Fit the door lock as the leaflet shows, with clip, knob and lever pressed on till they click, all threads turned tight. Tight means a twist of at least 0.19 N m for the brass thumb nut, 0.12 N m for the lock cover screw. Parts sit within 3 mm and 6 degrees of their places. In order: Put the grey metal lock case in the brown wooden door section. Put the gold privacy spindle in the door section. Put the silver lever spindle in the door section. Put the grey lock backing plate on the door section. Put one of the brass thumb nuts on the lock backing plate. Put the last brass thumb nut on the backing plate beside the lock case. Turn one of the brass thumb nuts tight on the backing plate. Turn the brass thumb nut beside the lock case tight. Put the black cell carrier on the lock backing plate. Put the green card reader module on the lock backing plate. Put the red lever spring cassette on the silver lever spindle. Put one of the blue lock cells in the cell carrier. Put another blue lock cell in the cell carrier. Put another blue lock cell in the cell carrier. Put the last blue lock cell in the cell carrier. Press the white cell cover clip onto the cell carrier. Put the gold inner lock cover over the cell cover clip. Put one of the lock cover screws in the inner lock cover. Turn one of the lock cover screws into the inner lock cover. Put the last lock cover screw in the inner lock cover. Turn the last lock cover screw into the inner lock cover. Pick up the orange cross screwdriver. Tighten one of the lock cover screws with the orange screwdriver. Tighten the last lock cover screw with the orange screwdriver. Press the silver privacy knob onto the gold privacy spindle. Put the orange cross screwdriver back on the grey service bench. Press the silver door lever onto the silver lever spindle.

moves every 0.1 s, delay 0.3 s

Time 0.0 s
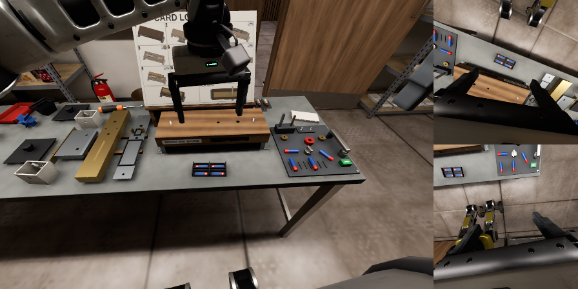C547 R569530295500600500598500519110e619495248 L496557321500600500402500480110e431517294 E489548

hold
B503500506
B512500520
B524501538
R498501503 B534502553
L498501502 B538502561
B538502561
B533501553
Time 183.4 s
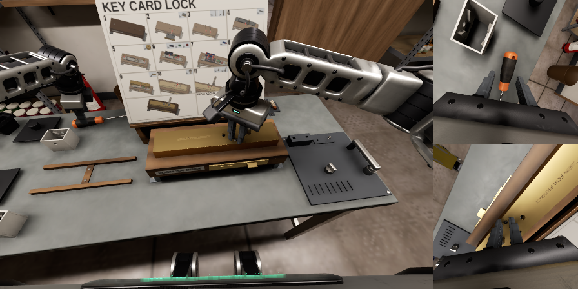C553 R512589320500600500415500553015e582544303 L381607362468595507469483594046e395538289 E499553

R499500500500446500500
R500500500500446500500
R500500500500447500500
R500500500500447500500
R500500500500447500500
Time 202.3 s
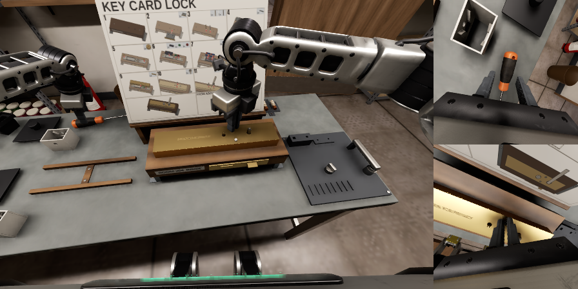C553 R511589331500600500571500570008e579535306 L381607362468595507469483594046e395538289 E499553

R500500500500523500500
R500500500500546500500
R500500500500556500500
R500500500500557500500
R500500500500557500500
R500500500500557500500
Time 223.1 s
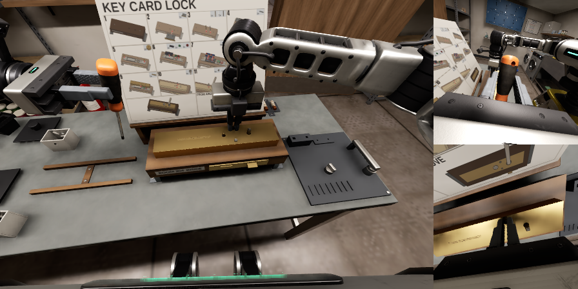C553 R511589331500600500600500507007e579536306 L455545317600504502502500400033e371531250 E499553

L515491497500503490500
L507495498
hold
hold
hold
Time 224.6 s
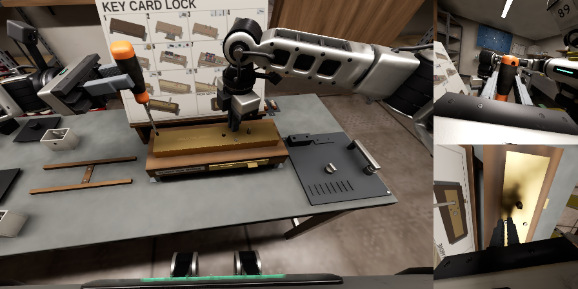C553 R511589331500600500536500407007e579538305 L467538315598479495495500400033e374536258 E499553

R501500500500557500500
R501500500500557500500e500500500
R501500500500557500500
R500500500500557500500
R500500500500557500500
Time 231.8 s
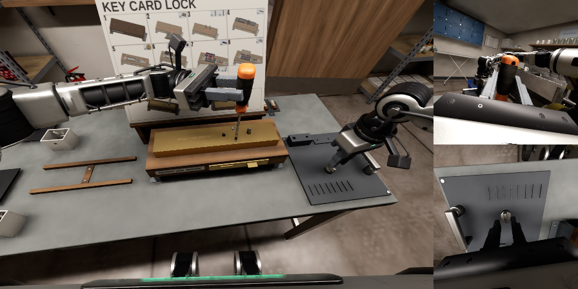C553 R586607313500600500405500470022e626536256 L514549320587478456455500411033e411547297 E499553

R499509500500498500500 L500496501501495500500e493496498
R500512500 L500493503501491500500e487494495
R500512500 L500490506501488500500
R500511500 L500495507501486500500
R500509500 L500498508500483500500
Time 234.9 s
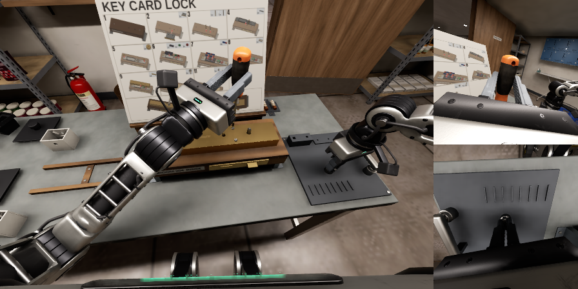C553 R586614313500600500405500469007e626538257 L512547332565478573575501434033e426597257 E499553

L501506500500500500500e497501499
L501505500500504500500e486497507
L500504500500508501500e475492514
L501504500500513501500
L502504500500517501500
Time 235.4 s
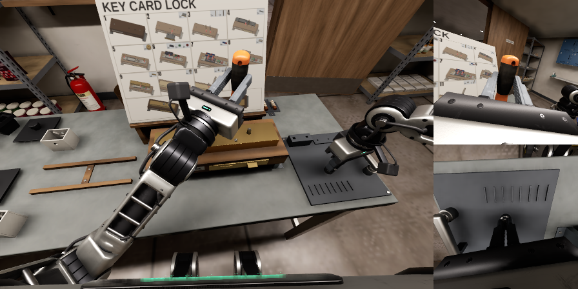C553 R586614313500600500405500469007e626538257 L512549332554477581583500445033e435601250 E499553

L501504500500519501500
L501503500500519501500
L501503500500519501500
L501503500500519501500
L500503500500520501500
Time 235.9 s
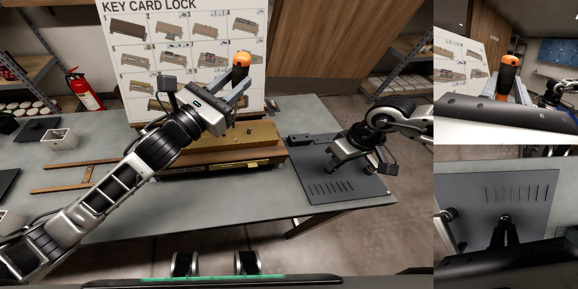C553 R586614313500600500405500469007e626538257 L512549331572476565567501426033e417592261 E499553

L500503500499520501500
L499503500499519501500
L499503500500519501500
L499503500500520501500
L499503500500520501500
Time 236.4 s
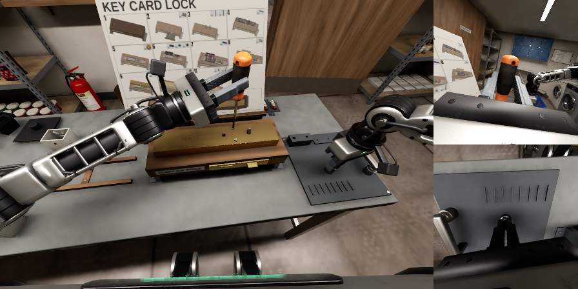C553 R586614313500600500405500469007e626538257 L513549331590476537538501408033e401572276 E499553

L499503500501519502500e507473521
L499503499501519502500
L499503499501519501500
L499503499501517501500
L499503500501511501500
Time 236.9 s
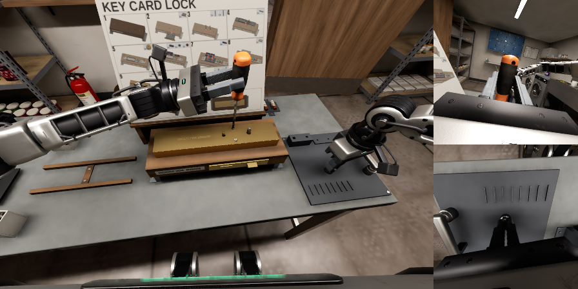C553 R586614313500600500405500469007e626538257 L513549331597476505505500400033e401557286 E499553

hold
hold
R499493501 L499499501501499501500
R496484501 L499495500501496501500
R484475502500501500500 L493487499501496500500
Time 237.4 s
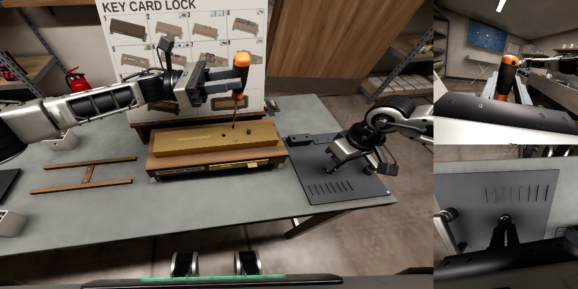C553 R586614313500600500405500469007e626538257 L513549330596476484484500401033e406552292 E499553

R471471504500502500500 L486479496501497500500
R462469505500503500500 L472480491500497500500e472485484
R458470506500503500500e488499530 L459483486500497500500e463484474
R456470506500503500500 L450488482500498500500e461487466
R456469506500503500500 L448493481500499500500e464490462
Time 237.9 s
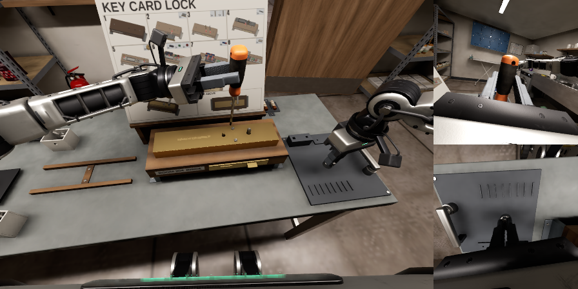C553 R579605314500600500405500470007e625538260 L510545330597477488488501401033e402550290 E499553

R456470506500503500500 L447497482500499500500e468490460
R456471506500503500500 L447499483500498500500e471488458
R454475507500503500500 L446502485500498504500e475483459
R452480507500503501500 L447507489501497509500
R451485507500503501500 L452511495501496514500
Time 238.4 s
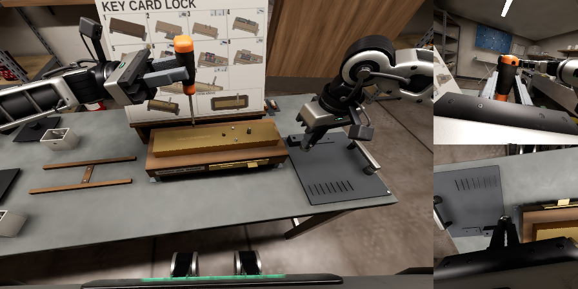C553 R556588317500600500403500476007e616537277 L485539321597478493493501400033e382543272 E499553

R449489507500503500500 L458515499500496516500
R448493507500503500500 L464516503499495518500
R448498507500504500500 L468517505499495519500
R450503507500504500500 L470517506499495519500
R454506507500503501500 L470517506499495518500
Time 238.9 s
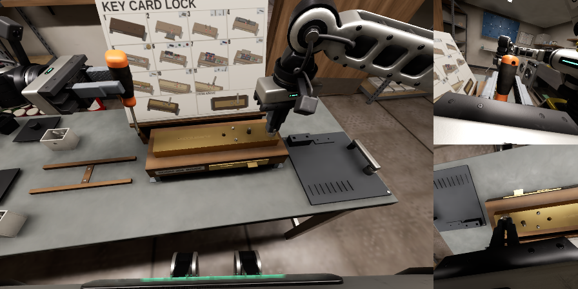C553 R531578321500600500402500481007e597535296 L458543316600496500500501400033e372535252 E499553

R467508505501502501500 L469517506499495518500
R481509503 L469516505498495518500
R492507501 L469516505498495519500
R498503500 L469516505498495519500
L468516505497495518500
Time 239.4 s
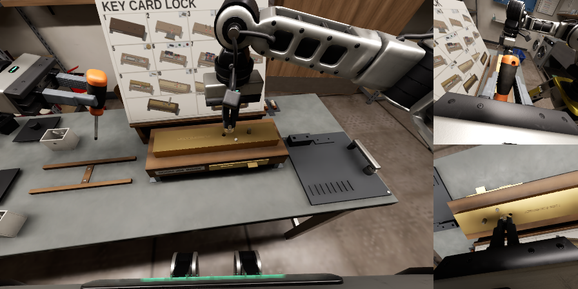C553 R506579324500600500401500487007e575535307 L442552319595530509509501400033e371531245 E499553

L468516505496495518500
L467516505496495519500
L467515504496495519500
L467515504496495518500
L469514504496495517500
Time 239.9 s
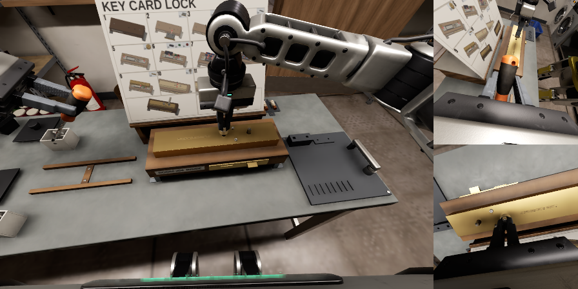C553 R504581325500600500401500487007e573536307 L424561322578560515518500402033e370529242 E499553

L480509502497497511500
hold
hold
hold
hold
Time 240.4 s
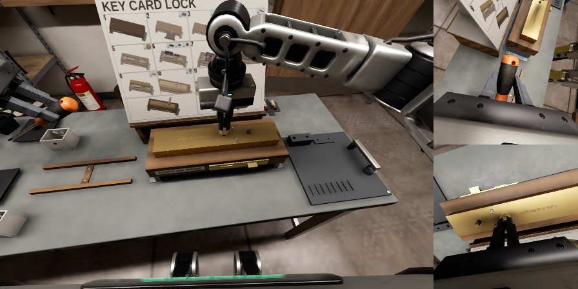C553 R504581325500600500401500487007e573536307 L409568324556581515527500404033e370529244 E499553

L486506502498497508500
L471513503496495515500
L465515505494492517500
L466515507493488517500
L468516513491476515500e502497512
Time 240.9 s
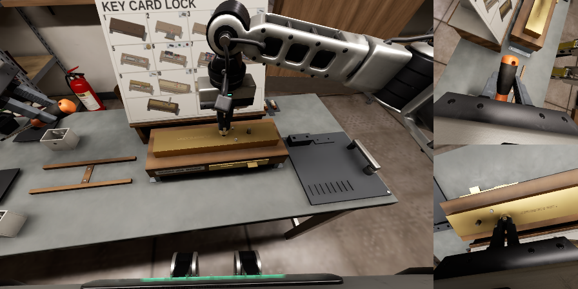C553 R504581325500600500401500487007e573536307 L405570324549586515529500404033e370529244 E499553

L471516518491463511500
L478515522493453506500
L486514524496448501500
L491512525498446498500
Re501500500 L493511525500446497500e504500514
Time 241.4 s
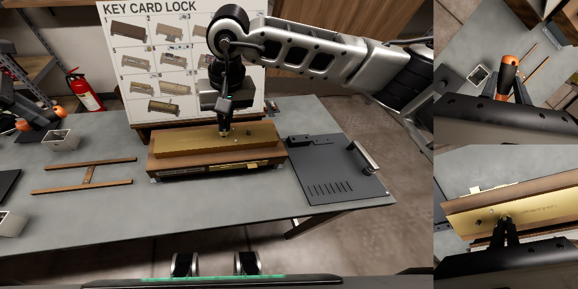C553 R504582325500600500401500487007e573537307 L388579330520597514567497426033e371530250 E499553

L494510525501446497500
L493509524502446498500
L493510523502446498500
L493510523503446498500
L493510523503446498500
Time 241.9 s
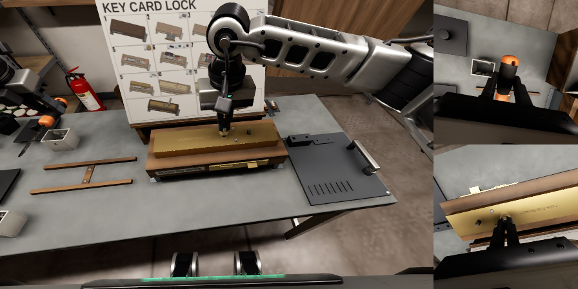C553 R504582325500600500401500487007e574536307 L383585344504597524598492516033e374530258 E499553

L493510522503446499500e517502532
L493510522503446500500e521499534
L494510521504447501500e525504535
L494517518503451501500e529509535
L496525515502457501500
